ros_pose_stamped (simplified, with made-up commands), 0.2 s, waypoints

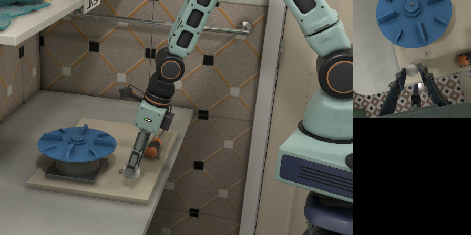R 459 155 80, 25 8 -96, 31 -95 0, 39. Base. Camera -207 1276 752, 41 -83 -38, -88 -47 7
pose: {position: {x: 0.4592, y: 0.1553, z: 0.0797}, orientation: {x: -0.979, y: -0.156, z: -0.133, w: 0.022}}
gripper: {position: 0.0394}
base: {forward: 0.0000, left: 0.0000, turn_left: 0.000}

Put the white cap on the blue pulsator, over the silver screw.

pose: {position: {x: 0.4564, y: 0.1518, z: 0.1237}, orientation: {x: -0.979, y: -0.155, z: -0.131, w: 0.025}}
gripper: {position: 0.0301}
base: {forward: -0.0005, left: -0.0001, turn_left: 0.000}
